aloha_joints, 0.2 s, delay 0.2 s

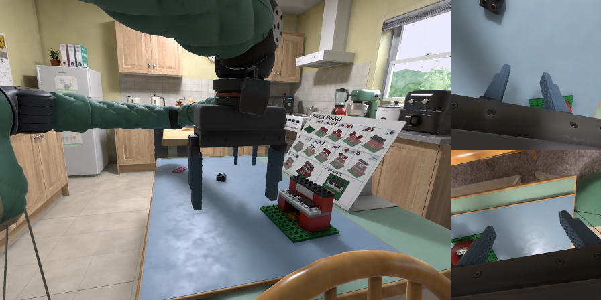R joints 109 35 -100 104 -75 87 133, 746 -72 182, 0 0 -100, -91 -42 0, 100. L joints 80 58 -70 107 88 -102 143, 746 350 112, 0 0 -100, 100 9 0, 48. Torso joints 512. Camera 761 -355 309, -11 97 -22, 99 12 3
[1.398, 1.020, -1.220, 1.876, 1.534, -1.783, 2.498, 0.43, 1.906, 0.609, -1.741, 1.818, -1.306, 1.523, 2.316, 0.91, 0.512]

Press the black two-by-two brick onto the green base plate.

[1.348, 1.210, -1.225, 2.017, 1.550, -1.725, 2.280, 0.43, 1.904, 0.609, -1.742, 1.816, -1.306, 1.523, 2.314, 0.91, 0.512]
